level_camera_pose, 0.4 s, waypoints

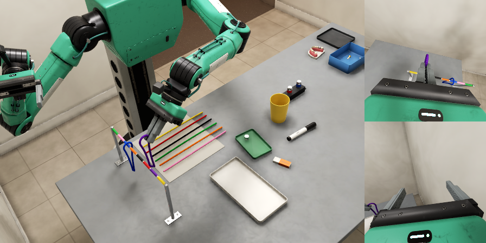R -508 654 787, 27 7 -96, -96 -7 -28, 110. L -173 802 784, -56 67 -49, -66 0 75, 3. Camera 1926, -7 69 72, 99 10 0
R373664447527507404404493472110 L457700446444567451434500575003

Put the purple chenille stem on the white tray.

L480709453461568438451542576000
